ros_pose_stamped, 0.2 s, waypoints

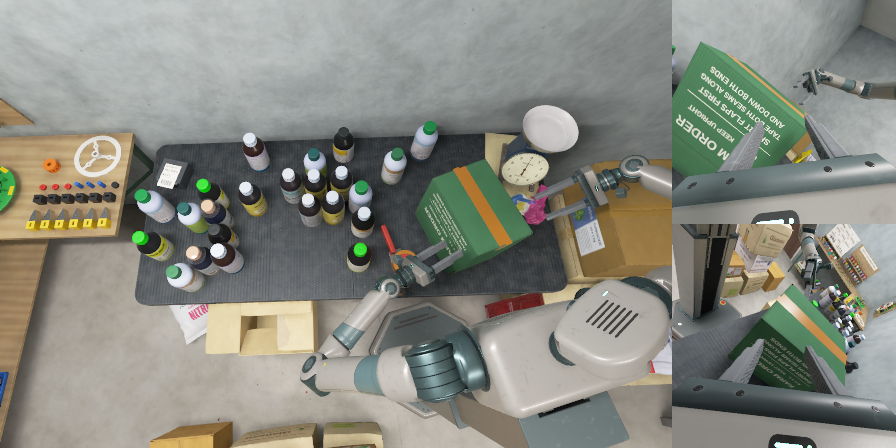R 416 -368 1138, -1 81 -59, 78 37 50, 76. L 373 -27 1090, 25 -97 -3, -65 -19 73, 76. Base. Camera 171 417 2279, 32 -7 -95, -28 -96 -2
right_pose: {position: {x: 0.4155, y: -0.3677, z: 1.1382}, orientation: {x: -0.387, y: -0.803, z: -0.406, w: 0.201}}
right_gripper: {position: 0.0759}
left_pose: {position: {x: 0.3729, y: -0.0270, z: 1.0901}, orientation: {x: 0.696, y: -0.174, z: 0.335, w: 0.611}}
left_gripper: {position: 0.0759}
base: {forward: 0.0000, left: 0.0000, turn_left: 0.000}

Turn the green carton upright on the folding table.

right_pose: {position: {x: 0.4129, y: -0.3703, z: 1.0990}, orientation: {x: -0.373, y: -0.755, z: -0.478, w: 0.248}}
left_pose: {position: {x: 0.3713, y: -0.0451, z: 1.0755}, orientation: {x: 0.681, y: -0.168, z: 0.341, w: 0.626}}
base: {forward: 0.0000, left: 0.0001, turn_left: 0.000}
